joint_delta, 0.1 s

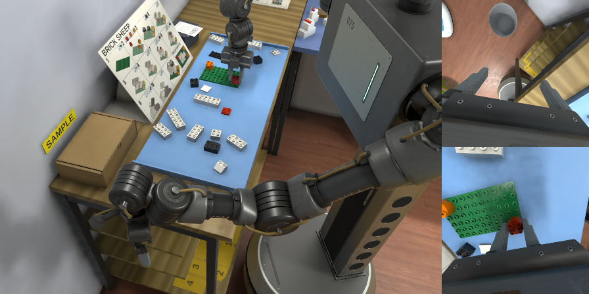R joints 77 84 -118 121 -54 -21 59, 269 -497 42, 0 0 -100, -88 47 0, 30. L joints 42 -8 0 69 -16 -112 21, 638 162 112, 0 0 -100, 0 -100 0, 110. Torso joints 806. Base. Camera 562 614 927, -14 -65 -75, -98 18 3

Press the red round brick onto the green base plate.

R493496498494510498496470 B500500500
